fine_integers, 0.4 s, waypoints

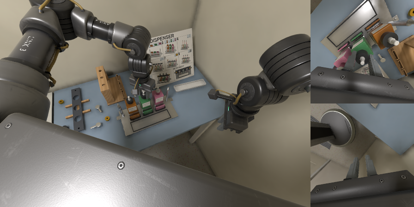R 361 -164 235, 0 0 -100, 100 -4 0, 20. L 463 187 146, 0 0 -100, 17 98 0, 33. Base. Camera 116 20 678, 50 15 -85, 29 -96 0
36069,-16371,23482,-22613,-21771,-40,1953,46301,18656,14588,2747,31294,9,3329,0,0,0

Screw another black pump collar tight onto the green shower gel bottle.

36074,-16369,23481,-22614,-21772,-39,1953,46317,18659,14572,12649,28747,3,2375,-2,0,1
